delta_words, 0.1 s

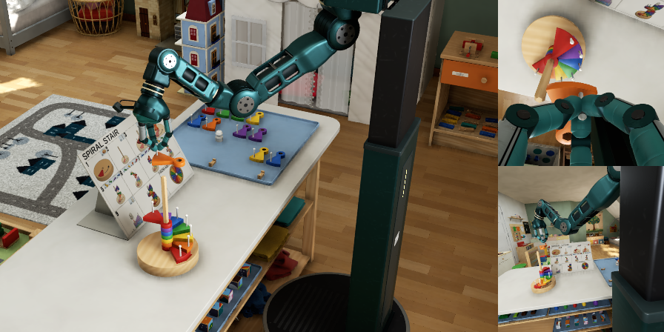R -250 979 1707, 5 100 6, 59 -8 80, 0, tips 0 -6 152, 7 4 152, -7 4 152. Base. Camera 1327, 0 52 85, 100 -1 0

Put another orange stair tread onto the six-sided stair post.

R left 3 near 2t500511494i484493490m517491489 B500500500
